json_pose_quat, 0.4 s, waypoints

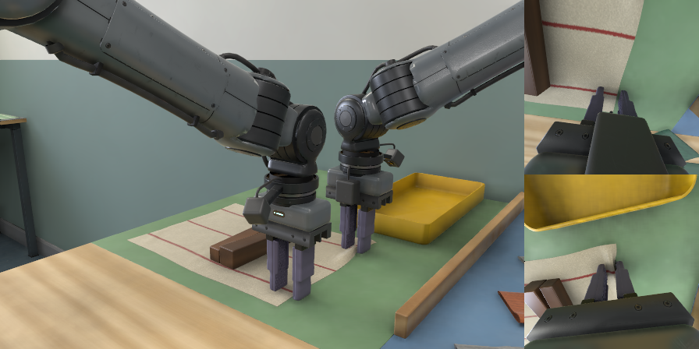R 149 -128 13, 1 0 -100, -95 -31 -1, 19. L 87 47 13, 0 0 -100, -95 -31 0, 29. Base. Camera -384 374 315, 83 -50 -25, -52 -85 -1
{"right": {"position": [0.149, -0.128, 0.013], "rotation": [0.004, -0.808, 0.589, -0.002], "gripper": 0.019}, "left": {"position": [0.087, 0.047, 0.013], "rotation": [0.002, -0.809, 0.588, -0.002], "gripper": 0.029}, "base": [0.000, 0.000, 0.000]}

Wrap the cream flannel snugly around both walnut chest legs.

{"right": {"position": [0.147, -0.129, 0.011], "rotation": [0.001, -0.808, 0.590, 0.000], "gripper": 0.011}, "left": {"position": [0.088, 0.047, 0.011], "rotation": [0.001, -0.810, 0.587, -0.002], "gripper": 0.000}}
